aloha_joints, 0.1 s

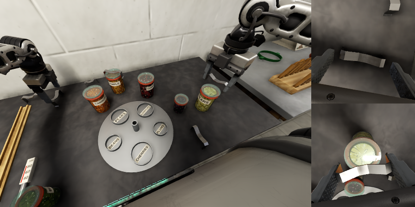R joints 105 84 -93 124 -83 99 116, 328 -349 159, 0 0 -100, -97 -25 0, 81. L joints 88 24 -99 40 -95 84 99, 617 314 57, 3 21 -98, 99 -13 0, 96. Torso joints 407. Base. Head -20 52. Camera 111 -26 424, 58 -21 -78, -34 -94 0
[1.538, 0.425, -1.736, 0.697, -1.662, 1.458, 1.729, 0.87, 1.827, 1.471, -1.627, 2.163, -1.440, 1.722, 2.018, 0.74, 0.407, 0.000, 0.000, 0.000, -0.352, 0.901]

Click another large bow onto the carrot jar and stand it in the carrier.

[1.498, 0.411, -1.739, 0.669, -1.668, 1.420, 1.725, 0.87, 1.812, 1.472, -1.635, 2.165, -1.454, 1.705, 2.016, 0.65, 0.407, 0.000, 0.000, 0.000, -0.351, 0.901]
